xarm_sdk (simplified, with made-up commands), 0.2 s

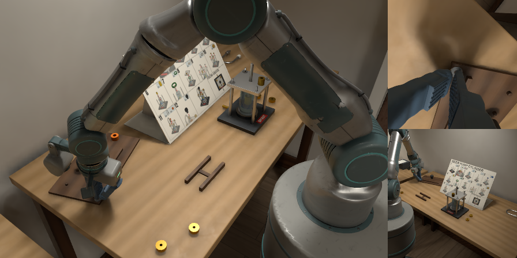R 501 339 23, 22 -8 -97, 89 43 16, 3. Base. Camera -65 611 695, 52 -58 -62, -75 -66 0
arm.set_servo_cartesian([501.3, 339.0, 22.8, 170.6, 9.7, 114.3])
arm.set_gripper_position(29)
base.move(0.0, 0.0, 0.0)

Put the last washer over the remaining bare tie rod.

arm.set_servo_cartesian([497.3, 340.8, 21.3, 170.6, 9.7, 114.2])
arm.set_gripper_position(62)
